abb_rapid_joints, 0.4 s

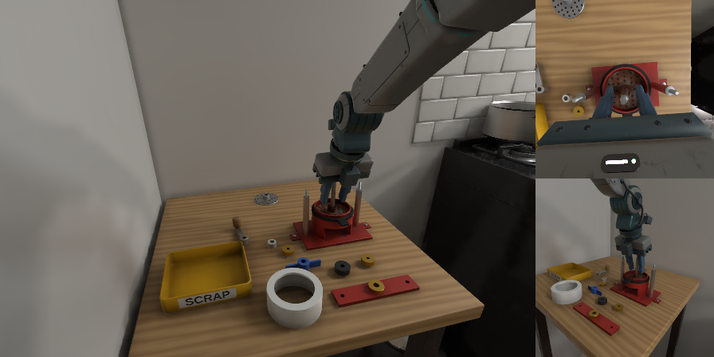R joints 23 31 16 97 -8 34 -5, 652 -104 99, 34 0 -94, 0 -100 0, 36. Torso joints 453. Camera 123 159 407, 90 -18 -41, -22 -98 -4
MoveAbsJ [22.8,31.4,15.6,96.6,-8.2,33.8,-4.7], vmax, fine, tool0;
g_MoveTo 35.8;
Set_torso [452.9];

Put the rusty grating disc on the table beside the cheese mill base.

MoveAbsJ [22.5,32.4,15.1,97.3,-8.5,32.1,-4.5], vmax, fine, tool0;
